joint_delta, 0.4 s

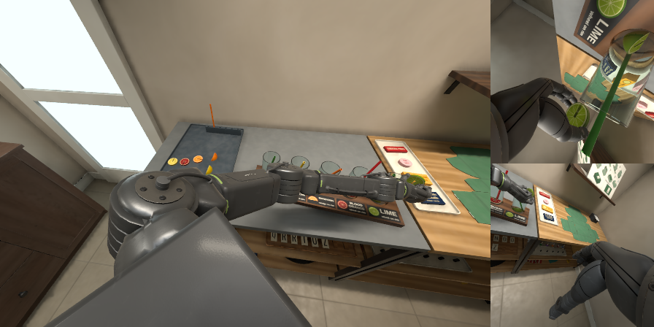R joints 35 121 -28 129 100 -48 28, 388 -391 1209, 0 0 -100, 100 0 0, 81, tips 13 -10 103, 18 89 104, 3 90 105, -11 90 102, -24 88 86. L joints 59 1 -67 49 10 -17 -66, 748 -64 1026, 100 5 -3, -3 89 45, 43, tips 12 -10 104, 20 -65 105, 6 -67 105, -8 -34 53, -18 -33 47. Torso joints 817. Base. Head 50 48. Camera 104 58 1485, 43 51 -74, 76 -64 0

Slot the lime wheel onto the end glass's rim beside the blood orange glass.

L499500495496507502500485t501497500i500502500m500501500r500500501l500500500 B500500500
